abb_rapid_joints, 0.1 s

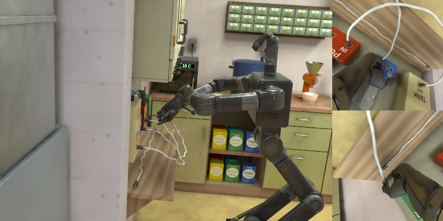R joints 71 57 -89 96 31 -64 -28, 556 -411 105, 40 -82 -41, 50 57 -65, 4, tips 16 33 124, 15 60 126, 7 45 62, -10 43 56, -22 42 51. L joints 85 12 -89 89 37 -101 -28, 562 96 231, 50 82 -26, -39 49 78, 16, tips 15 -25 125, 15 -69 125, 6 -43 74, -10 -41 66, -21 -40 60. Torso joints 298. Base. Camera 457 2012 794, 4 -97 -25, -100 -6 6
T_ROB_R: MoveAbsJ [71.3,56.7,-89.0,96.3,30.7,-64.1,-28.2], vmax, fine, tool0;
T_ROB_R: g_MoveTo 4.5;
T_ROB_R: Set_thumb [16.3,33.1,123.7];
T_ROB_R: Set_index [15.5,60.4,125.5];
T_ROB_R: Set_middle [6.8,44.7,62.5];
T_ROB_R: Set_ring [-10.5,43.3,55.5];
T_ROB_R: Set_little [-22.1,42.2,50.8];
T_ROB_L: MoveAbsJ [85.4,12.4,-89.3,89.0,37.5,-101.3,-27.7], vmax, fine, tool0;
T_ROB_L: g_MoveTo 16.0;
T_ROB_L: Set_thumb [15.3,-25.0,124.6];
T_ROB_L: Set_index [15.0,-68.8,125.5];
T_ROB_L: Set_middle [6.4,-43.1,74.1];
T_ROB_L: Set_ring [-9.6,-40.6,65.8];
T_ROB_L: Set_little [-21.3,-39.5,59.8];
Set_torso [297.6];
Set_base [0.0,0.0,0.0];

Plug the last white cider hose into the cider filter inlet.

T_ROB_R: MoveAbsJ [74.3,56.3,-90.6,96.5,35.5,-64.7,-39.3], vmax, fine, tool0;
T_ROB_R: g_MoveTo 0.0;
T_ROB_R: Set_thumb [16.7,47.7,118.8];
T_ROB_R: Set_index [17.7,46.5,121.3];
T_ROB_R: Set_middle [6.8,44.8,62.4];
T_ROB_R: Set_ring [-10.7,43.6,55.3];
T_ROB_R: Set_little [-21.7,42.1,50.8];
T_ROB_L: MoveAbsJ [83.3,18.0,-89.9,95.9,33.2,-101.1,-17.2], vmax, fine, tool0;
T_ROB_L: g_MoveTo 15.8;
T_ROB_L: Set_thumb [15.3,-25.5,124.6];
T_ROB_L: Set_index [14.8,-69.0,125.2];
T_ROB_L: Set_middle [6.3,-43.2,74.4];
T_ROB_L: Set_ring [-9.7,-40.4,65.3];
T_ROB_L: Set_little [-21.1,-39.5,60.0];
Set_torso [296.7];
Set_base [-0.1,0.0,0.0];
